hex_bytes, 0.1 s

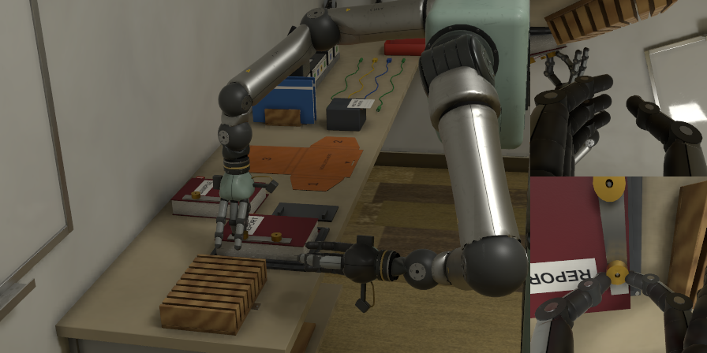R -112 882 1845, -2 100 -6, -27 -6 -96, 13, tips 0 -17 144, 23 92 138, 0 14 146, -23 92 138. L 38 818 1568, -89 7 44, -43 -37 -82, 15, tips 0 18 144, 23 -15 146, 0 -15 146, -23 -15 146. Base. Camera 956, -2 38 93, 100 6 0

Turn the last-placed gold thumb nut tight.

8048058017FB7F0864FFF8007ED8098007DD81980080F8138007E4814800800800800800800E1B800800800800800800800800800800800800800800800
